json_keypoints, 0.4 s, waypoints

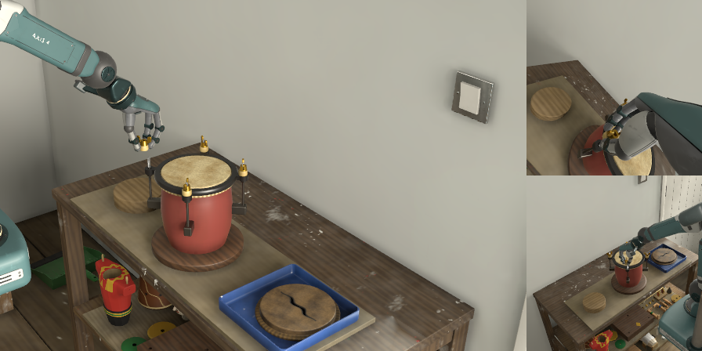R 486 66 274, 0 0 -100, 99 12 0, 12, tips 16 31 124, 24 57 125, 6 60 125. Base. Camera -288 -1314 1029, 56 68 -47, 78 -62 2
{"arm": {"points": [486.1, 66.2, 393.6, 469.8, 64.5, 273.7, 501.7, 68.3, 273.6], "thumb": [15.5, 31.0, 124.1], "index": [24.4, 56.6, 125.4], "middle": [6.1, 59.7, 125.1]}, "base": [0.0, 0.0, 0.000]}

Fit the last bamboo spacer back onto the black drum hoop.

{"arm": {"points": [491.6, 55.9, 382.6, 481.6, 54.9, 262.6, 501.5, 56.9, 262.6], "thumb": [16.3, 40.5, 121.4], "index": [23.5, 52.7, 124.4], "middle": [6.5, 55.5, 123.7]}, "base": [0.1, 0.0, 0.000]}
